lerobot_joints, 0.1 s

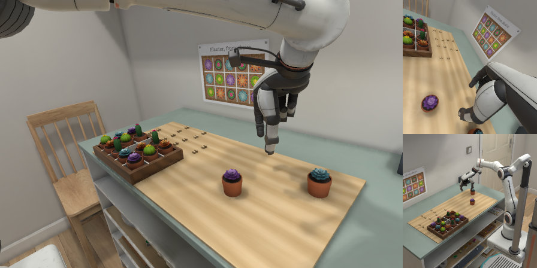R joints 24 21 83 15 81 -104, 653 -115 132, -4 4 -100, 71 71 0, 47, tips 21 19 177, 21 114 178, 9 62 105, -14 57 94, -31 56 85. Torso joints 349. Base. Camera 201 -396 375, 61 70 -39, 72 -68 -10
{"j1.pos": 24.2, "j2.pos": 21.3, "j3.pos": 82.8, "j4.pos": 15.3, "j5.pos": 81.3, "j6.pos": -103.5, "grip.pos": 35, "thumb_x.pos": 21.2, "thumb_y.pos": 19.2, "thumb_z.pos": 176.6, "index_x.pos": 21.3, "index_y.pos": 113.5, "index_z.pos": 178.3, "middle_x.pos": 9.2, "middle_y.pos": 61.8, "middle_z.pos": 105.1, "ring_x.pos": -13.9, "ring_y.pos": 57.1, "ring_z.pos": 94.1, "little_x.pos": -30.6, "little_y.pos": 55.6, "little_z.pos": 84.9, "t1.pos": 349.4, "forward.pos": 0.0, "left.pos": 0.0, "turn_left.pos": 0.0}

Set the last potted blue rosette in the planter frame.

{"j1.pos": 28.0, "j2.pos": 26.1, "j3.pos": 76.8, "j4.pos": 13.8, "j5.pos": 84.0, "j6.pos": -107.5, "grip.pos": 35, "thumb_x.pos": 21.3, "thumb_y.pos": 19.1, "thumb_z.pos": 176.6, "index_x.pos": 21.3, "index_y.pos": 114.2, "index_z.pos": 178.2, "middle_x.pos": 9.3, "middle_y.pos": 61.9, "middle_z.pos": 105.2, "ring_x.pos": -13.9, "ring_y.pos": 57.1, "ring_z.pos": 94.3, "little_x.pos": -30.3, "little_y.pos": 55.6, "little_z.pos": 84.9, "t1.pos": 349.4, "forward.pos": 0.0, "left.pos": -0.1, "turn_left.pos": 0.0}
